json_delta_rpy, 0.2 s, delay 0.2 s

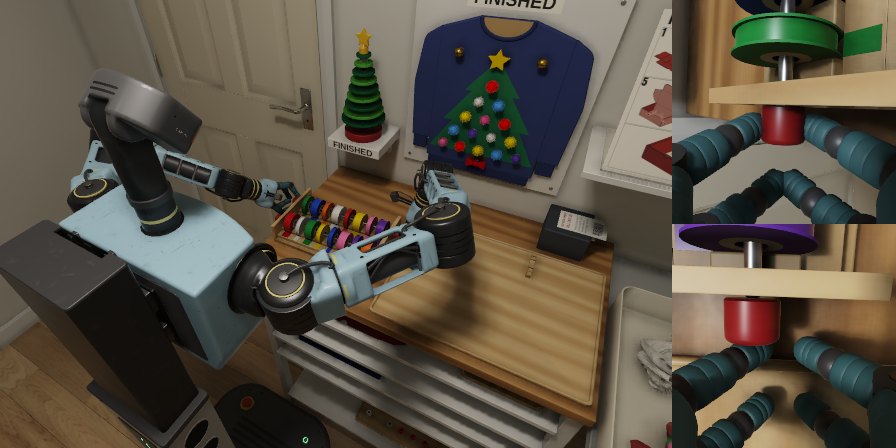R 563 -258 31, -1 18 -98, 100 7 0, 11, tips 20 -14 131, 19 13 131, -19 13 131, -19 -14 131. L 539 131 40, 71 -34 -62, -67 -4 -74, 17, tips 19 16 130, 19 -17 131, -19 -5 130, -19 5 130. Base. Camera -219 -510 802, 63 40 -66, 51 -86 -4

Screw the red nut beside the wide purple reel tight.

{"right": {"position": {"x": -3.2, "y": 0.1, "z": 3.1}, "rotation": {"roll": 1.7, "pitch": 0.0, "yaw": -0.1}, "grip": 0.38, "thumb": {"thumb_x": 0.1, "thumb_y": -4.8, "thumb_z": 0.0}, "index": {"index_x": 0.0, "index_y": 5.0, "index_z": 0.0}, "middle": {"middle_x": 0.0, "middle_y": 5.0, "middle_z": 0.0}, "ring": {"ring_x": 0.0, "ring_y": -4.0, "ring_z": 0.0}}, "left": {"grip": 0.02}}
